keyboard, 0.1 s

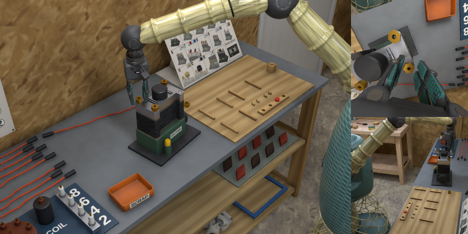R -143 955 1343, 0 100 0, -98 0 -20, 34. Camera 1197, -1 62 79, 100 1 0

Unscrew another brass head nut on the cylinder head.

> f1 e10
